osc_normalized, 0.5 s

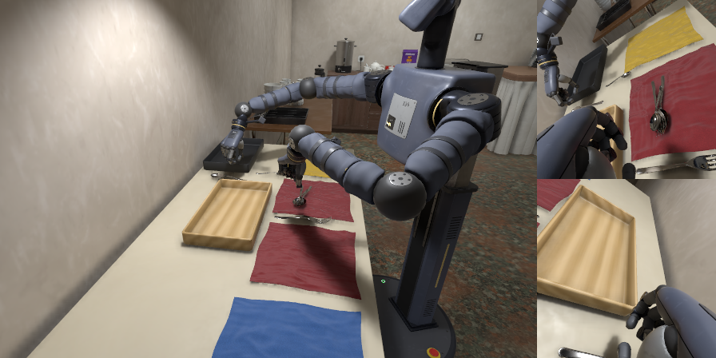R 601 -353 888, -4 0 -100, 63 77 -2, 8, tips 17 30 106, 18 64 108, 6 43 74, -10 40 66, -22 39 59. L 438 -10 944, -1 -2 -100, 1 100 -2, 8, tips 18 -30 106, 18 -63 108, 6 -43 74, -10 -40 66, -22 -39 60. Base. Camera 685 865 1409, -16 -88 -44, -98 18 -1

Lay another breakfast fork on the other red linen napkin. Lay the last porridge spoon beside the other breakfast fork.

[0.252, -0.202, -0.055, 0.020, -0.049, 0.383, 0.83, 0.000, 0.000, 0.000, 0.000, 0.000, 0.000, 0.000, 0.000, 0.000, 0.000, 0.000, 0.000, 0.000, 0.000, 0.000, -0.168, -0.009, -0.358, -0.022, -0.007, -0.475, 0.83, 0.000, 0.000, 0.000, 0.000, 0.000, 0.000, 0.000, 0.000, 0.000, 0.000, 0.000, 0.000, 0.000, 0.000, 0.000, 0.000, 0.000, 0.000]
